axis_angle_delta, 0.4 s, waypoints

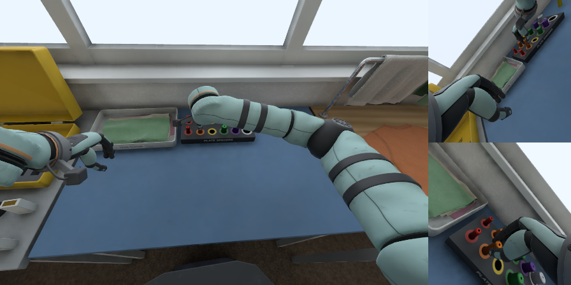R 614 -30 69, 5 0 -100, 100 0 5, 9, tips 12 27 105, 18 49 106, 3 48 105. L 441 207 148, 0 0 -100, -98 17 0, 20, tips 13 -23 105, 18 -55 105, 3 -56 105. Base. Head -8 38. Camera 209 -11 491, 60 -11 -79, -14 -99 4

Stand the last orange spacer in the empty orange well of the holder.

right position: 0.0 0.0 -1.4; gripper: 0.0; thumb: 0.1 1.0 -0.3; index: -0.1 -0.7 -0.3; middle: 0.0 -0.4 -0.2
left position: 0.0 0.0 0.0; rotation: 0.99 0.13 0.01 0.1; gripper: 2.0; thumb: 0.0 0.0 0.0; middle: 0.0 0.0 0.0
base: 0.0 0.0 0.0
head: -0.1 0.1
